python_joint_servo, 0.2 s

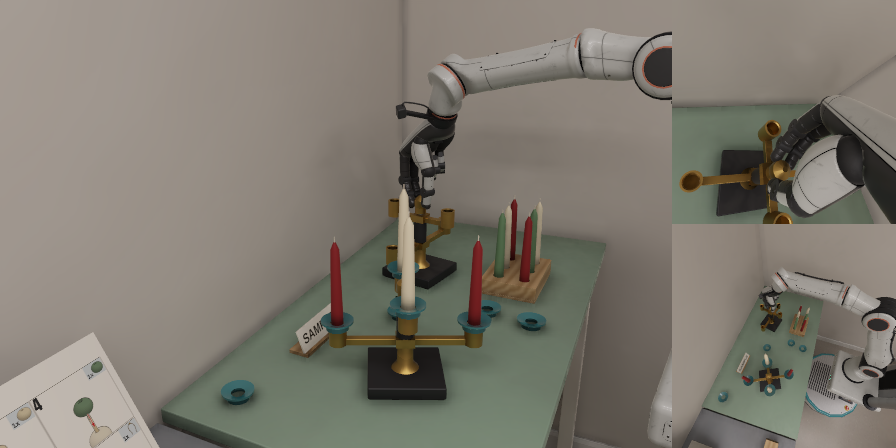R joints 8 26 76 -31 64 16, 740 -114 188, -14 12 -98, 80 -57 -18, 21, tips 20 44 176, 34 87 178, 9 87 177, -15 61 79, -31 59 72. Torso joints 368. Base. Camera 111 1088 627, 55 -76 -34, -82 -58 -3
arm.servo_j([0.142, 0.459, 1.325, -0.541, 1.112, 0.275])
arm.gripper.move(0.021)
arm.move_thumb(0.020, 0.044, 0.176)
arm.move_index(0.034, 0.087, 0.178)
arm.move_middle(0.009, 0.087, 0.177)
arm.move_ring(-0.015, 0.061, 0.079)
arm.move_little(-0.031, 0.059, 0.072)
torso.move(0.368)
base.move(0.000, 0.000, 0.000)

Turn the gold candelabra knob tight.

arm.servo_j([0.088, 0.506, 1.253, -0.762, 1.317, 0.664])
arm.gripper.move(0.007)
arm.move_thumb(0.024, 0.060, 0.171)
arm.move_index(0.032, 0.077, 0.175)
arm.move_middle(0.008, 0.077, 0.174)
arm.move_little(-0.030, 0.058, 0.073)
